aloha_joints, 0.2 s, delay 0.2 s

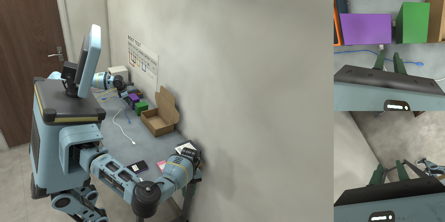R joints 95 74 -86 102 74 -95 134, 421 -502 966, -7 -26 -96, -96 27 0, 36. L joints 61 67 -48 103 68 -72 16, 508 403 936, 35 -9 -93, -24 -97 0, 24. Torso joints 479. Base. Camera -75 -969 1907, 47 67 -57, 85 -52 7
[1.066, 1.165, -0.846, 1.798, 1.187, -1.260, 0.285, 0.22, 1.663, 1.295, -1.496, 1.779, 1.300, -1.658, 2.330, 0.33, 0.479, 0.000, 0.000, 0.000]

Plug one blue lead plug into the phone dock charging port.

[1.073, 1.143, -0.853, 1.808, 1.337, -1.260, -0.155, 0.22, 1.663, 1.294, -1.496, 1.779, 1.300, -1.658, 2.330, 0.33, 0.479, 0.000, 0.000, 0.000]
